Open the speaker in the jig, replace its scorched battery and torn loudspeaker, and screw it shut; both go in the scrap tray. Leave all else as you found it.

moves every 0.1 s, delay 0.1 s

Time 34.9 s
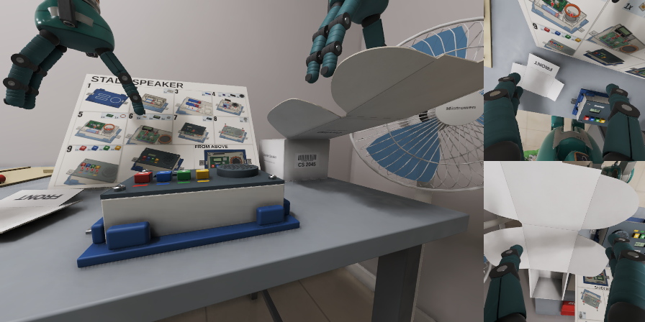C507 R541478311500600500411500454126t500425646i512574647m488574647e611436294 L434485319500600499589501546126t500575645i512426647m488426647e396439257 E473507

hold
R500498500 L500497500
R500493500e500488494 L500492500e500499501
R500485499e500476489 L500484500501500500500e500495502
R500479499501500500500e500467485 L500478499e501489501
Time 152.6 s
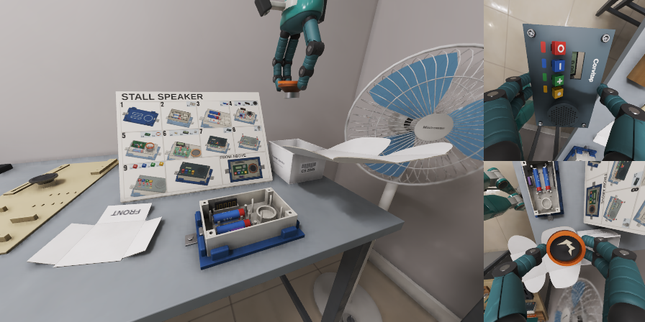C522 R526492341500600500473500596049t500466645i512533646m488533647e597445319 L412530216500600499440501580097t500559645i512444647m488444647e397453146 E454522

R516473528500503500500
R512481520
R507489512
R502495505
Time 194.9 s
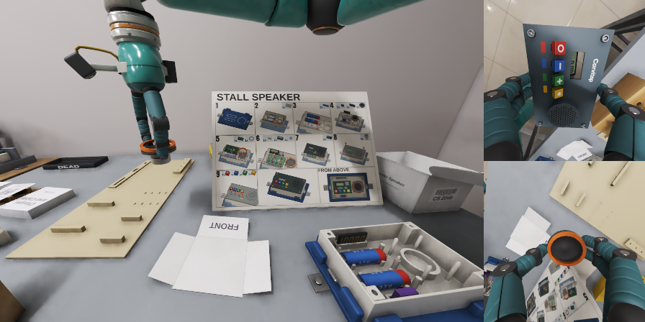C522 R462521316500600500439500580049t500467645i512533646m488533646e536463333 L412531216500600498440501580097t500558645i512444647m488444647e397453147 E454522

B498499497
B499499497
B499499497
hold
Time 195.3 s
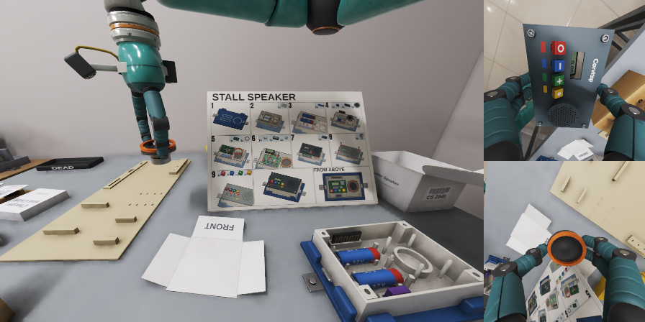C522 R462521316500600500439500580049t500467645i512533647m488533646e536463333 L412531216500600499440501580097t500558645i512444647m488444647e397453147 E454522

hold
B500500499
B499499498
B497498495
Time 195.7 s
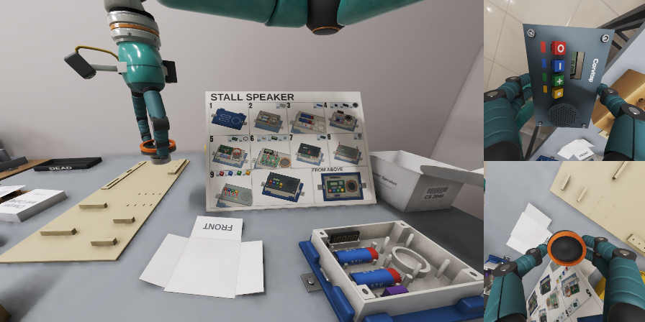C522 R462521316500600500439500580049t500467645i512533647m488533646e536463333 L412531216500600499440501580097t500558645i512444647m488444647e397453146 E454522

B496496491
R501499500 B494495487
B494495486
B494495486
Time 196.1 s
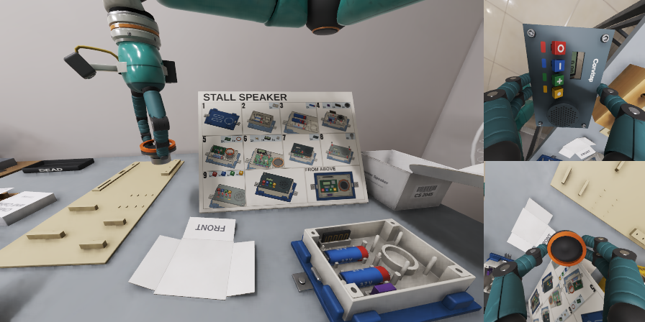C522 R462521316500600500439500580049t500467645i512533647m488533646e536463333 L412531216500600499440501580097t500558645i512444647m488444647e397453146 E454522

B495495488
B496497492
B498499496
hold
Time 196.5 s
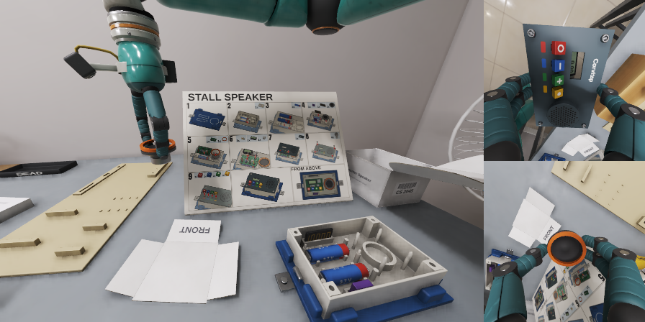C522 R462521316500600500439500580049t500467645i512533647m488533646e536463333 L412530216500600498440501580097t500558645i512444647m488444647e397453146 E454522

B500500500
B500499499
B499499498
B498499497
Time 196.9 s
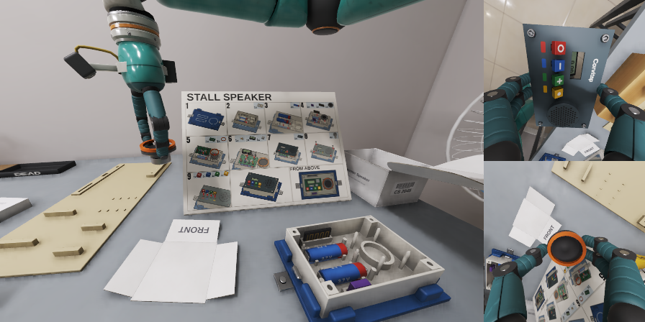C522 R462521316500600500439500580049t500467645i512533647m488533646e536463333 L412531216500600499440501580097t500558645i512444647m488444647e397453147 E454522

B498499497
B498498496
B498498496
B498498495
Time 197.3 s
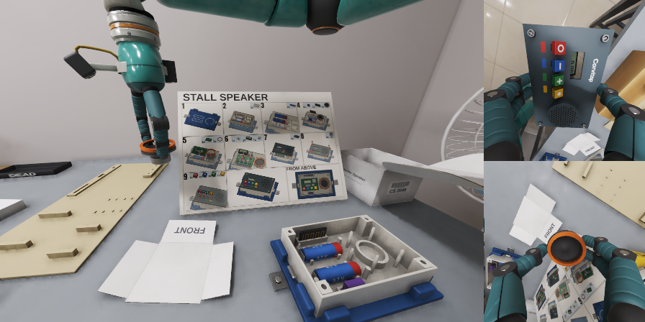C522 R462521317500600500439500580049t500467645i512533647m488533646e536463333 L412531216500600499440501580097t500558645i512444647m488444647e397453147 E454522

B498498494
B498498494
B497498494
B497497493
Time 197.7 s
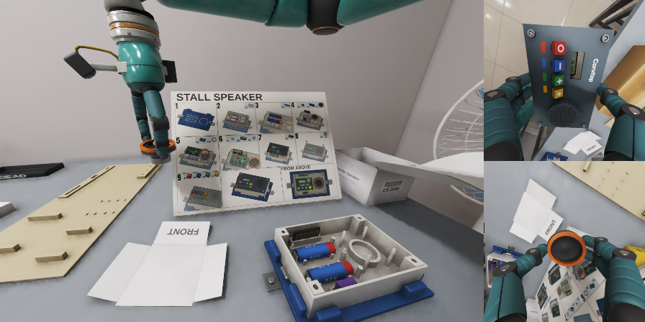C522 R462521316500600500439500580049t500467645i512533647m488533646e536463333 L412531216500600499440501580097t500558645i512444647m488444647e397453147 E454522

B497497493
B497497493
B496497492
B496497492
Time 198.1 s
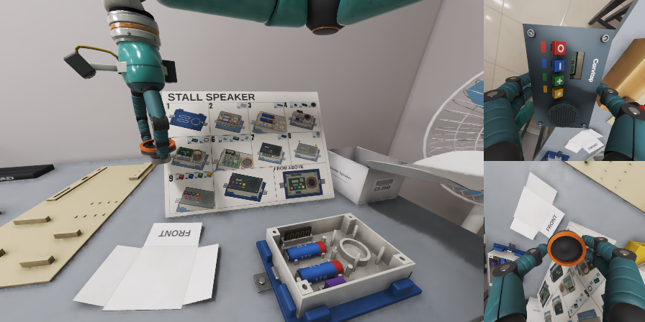C522 R462521316500600500439500580049t500467645i512533647m488533646e536463333 L412530216500600498440501580097t500558645i512444647m488444647e397453146 E454522

B496497492
B496497491
B496497491
B496497491
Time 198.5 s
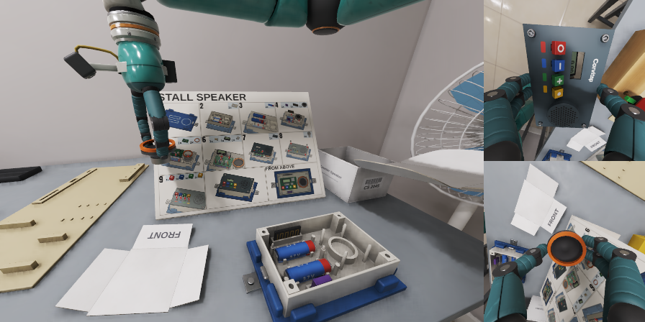C522 R462521317500600500439500580049t500467645i512533647m488533646e536463333 L412531216500600498440501580097t500558645i512444647m488444647e397453146 E454522

B496496491
B496496491
B496496491
B496497491
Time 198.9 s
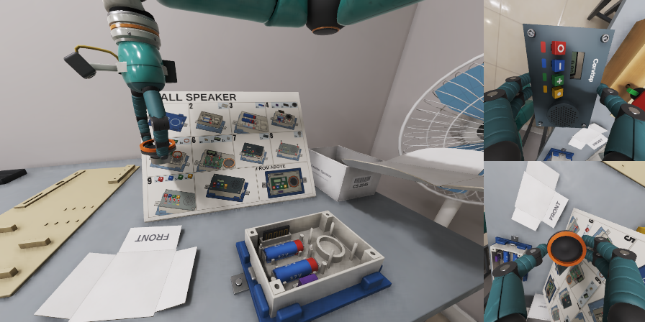C522 R462521317500600500439500580049t500467645i512533647m488533646e536463333 L412531216500600498440501580097t500558645i512444647m488444647e397453147 E454522

B496497491
B496497491
B496497491
B496497492
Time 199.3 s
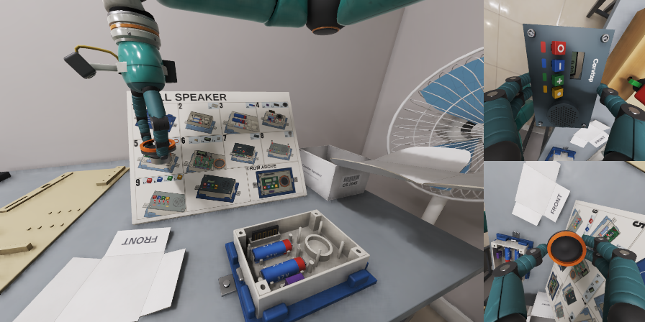C522 R462521317500600500439500580049t500467645i512533647m488533646e536463333 L412531216500600498440501580097t500558645i512444647m488444647e397453147 E454522

B497497492
B497497492
B497497492
B496497493
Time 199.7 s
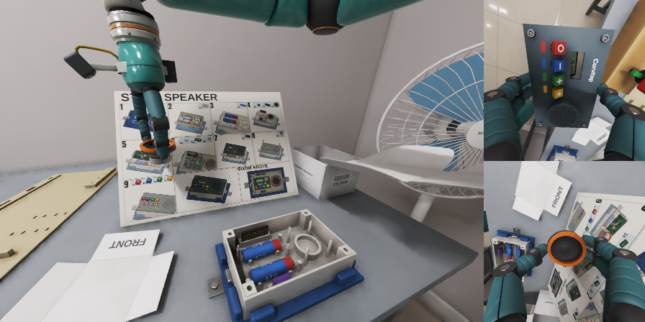C522 R462521317500600500439500580049t500467645i512533647m488533646e536463333 L412531216500600499440501580097t500558645i512444647m488444647e397453146 E454522

B497497493
B497497493
B497498494
B497498495
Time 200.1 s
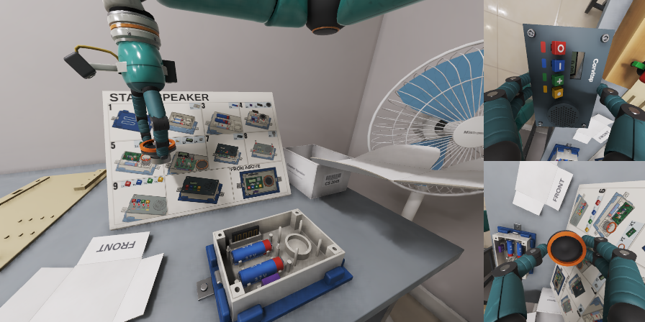C522 R462521317500600500439500580049t500467645i512533647m488533646e536463333 L412531216500600499440501580097t500558645i512444647m488444647e397453147 E454522

B498498495
B498498495
B498499496
Rt500516497m500485496 B499499497
